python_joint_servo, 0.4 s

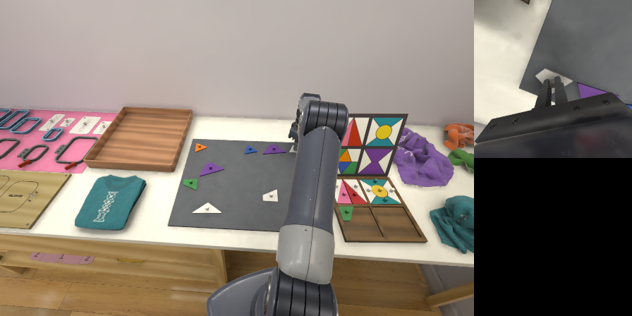R joints 30 67 42 0 71 -55, 607 -320 29, 0 0 -100, -42 91 0, 10. Torso joints 464. Base. Camera 18 130 690, 66 -19 -73, -28 -96 0
arm.servo_j([0.529, 1.167, 0.731, -0.002, 1.239, -0.960])
arm.gripper.move(0.010)
torso.move(0.464)
base.move(0.000, 0.000, 0.000)

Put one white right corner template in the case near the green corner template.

arm.servo_j([0.529, 1.108, 0.772, -0.003, 1.257, -0.943])
arm.gripper.move(0.000)
